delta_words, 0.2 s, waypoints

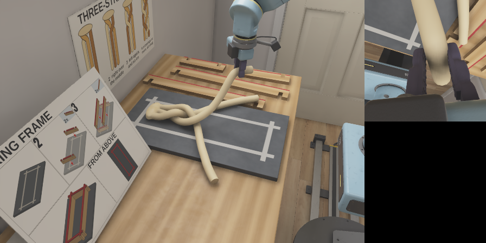R 176 492 869, 1 100 -1, -28 1 96, 23. Base. Camera 687, 0 62 79, 100 0 0

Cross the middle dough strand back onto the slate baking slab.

R right 22 down 47 away 36 ccw 9 close 2 B500500500
